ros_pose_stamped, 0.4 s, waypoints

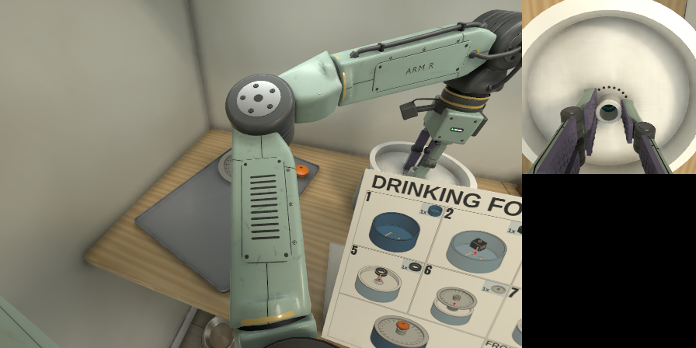R 716 -107 155, 0 0 -100, -99 -13 0, 26. Base. Camera 231 37 468, 67 33 -67, 45 -89 0
pose: {position: {x: 0.7160, y: -0.1070, z: 0.1548}, orientation: {x: 0.753, y: -0.658, z: -0.001, w: 0.001}}
gripper: {position: 0.0259}
base: {forward: 0.0000, left: 0.0000, turn_left: 0.000}

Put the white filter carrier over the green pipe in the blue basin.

pose: {position: {x: 0.7157, y: -0.1068, z: 0.1103}, orientation: {x: 0.753, y: -0.658, z: -0.002, w: 0.001}}
gripper: {position: 0.0002}
base: {forward: -0.0002, left: -0.0001, turn_left: 0.000}
